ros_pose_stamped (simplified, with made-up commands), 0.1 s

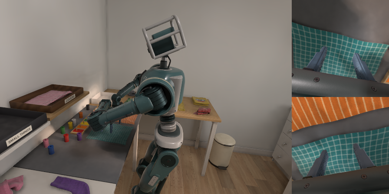R 379 -248 45, 1 1 -100, -100 5 -1, 59. L 387 -51 77, 0 0 -100, 100 -5 -1, 60. Base. Camera 19 927 732, 10 -93 -35, -99 -13 6
right_pose: {position: {x: 0.3790, y: -0.2479, z: 0.0448}, orientation: {x: -0.688, y: 0.726, z: -0.003, w: 0.007}}
right_gripper: {position: 0.0588}
left_pose: {position: {x: 0.3874, y: -0.0509, z: 0.0768}, orientation: {x: -0.725, y: -0.689, z: 0.001, w: 0.003}}
left_gripper: {position: 0.0601}
base: {forward: 0.0000, left: 0.0000, turn_left: 0.000}

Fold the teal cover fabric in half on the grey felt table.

right_pose: {position: {x: 0.3784, y: -0.2482, z: 0.0280}, orientation: {x: -0.690, y: 0.724, z: -0.003, w: 0.006}}
right_gripper: {position: 0.0582}
left_pose: {position: {x: 0.3865, y: -0.0516, z: 0.0659}, orientation: {x: -0.725, y: -0.689, z: 0.001, w: 0.002}}
base: {forward: -0.0002, left: 0.0000, turn_left: 0.000}
